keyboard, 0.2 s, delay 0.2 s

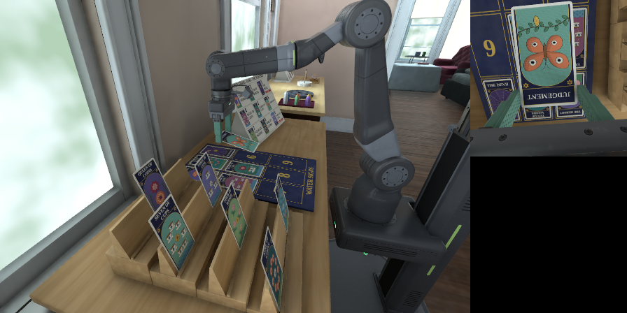R -38 307 722, 2 100 -1, -31 0 -95, 80. Base. Camera 467, 0 48 88, 100 0 0

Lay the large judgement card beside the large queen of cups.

> d11 f21 w26 k1 l3 x3
